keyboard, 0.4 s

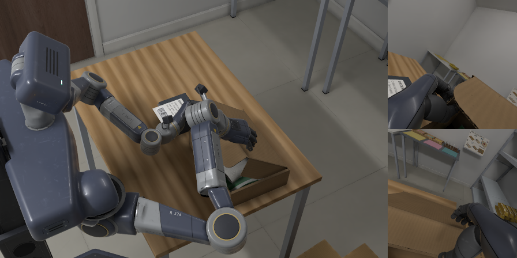R 113 1132 959, -9 98 19, 96 3 27, 76, tips 15 1 124, 21 92 125, 4 92 125, -13 92 122, -27 92 108. L 62 1243 1183, 97 20 13, 9 23 -97, 0, tips 17 -40 124, 23 -56 126, 5 -52 124, -12 -49 121, -27 -49 109. Base. Camera 1380, 0 75 66, 100 0 0

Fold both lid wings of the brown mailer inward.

R> d4 f3 w60 k11 q9 j6 z6 thumb 0 -2 0 index 0 1 0 middle 0 2 0 ring 0 2 0 little -1 4 -2 L> middle 0 -1 1
